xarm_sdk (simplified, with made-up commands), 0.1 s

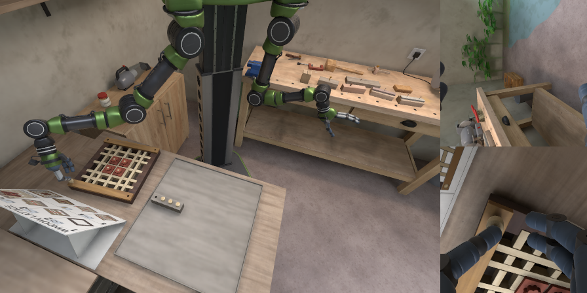R 207 -830 82, -5 4 -100, -100 6 5, 23, tips 0 -20 144, 12 20 146, -12 20 146. L 401 521 149, 66 62 -42, -30 -28 -91, 126, tips 0 75 145, 12 -74 147, -12 -74 147. Base. Camera 915 -400 882, -61 25 -75, 34 94 4
right.set_servo_cartesian([207.3, -830.3, 82.2, 177.2, 1.9, -93.3])
right.set_gripper_position(157)
right.move_thumb(0.0, -20.2, 144.4)
right.move_index(11.5, 20.0, 146.3)
right.move_middle(-11.5, 20.5, 146.4)
left.set_servo_cartesian([401.2, 520.5, 148.9, -114.5, 0.2, -46.8])
left.set_gripper_position(850)
left.move_thumb(0.0, 75.2, 145.4)
left.move_index(11.5, -74.0, 146.6)
left.move_middle(-11.5, -74.1, 146.5)
base.move(0.0, 0.0, 0.0)

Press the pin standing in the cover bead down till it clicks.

right.set_servo_cartesian([207.0, -828.9, 67.0, 176.9, 2.1, -93.4])
right.set_gripper_position(167)
right.move_thumb(0.0, -21.0, 144.9)
right.move_index(11.5, 20.5, 145.9)
right.move_middle(-11.5, 20.6, 146.4)
left.set_servo_cartesian([401.5, 520.7, 148.5, -114.6, 0.1, -46.8])
left.move_index(11.5, -74.1, 146.5)
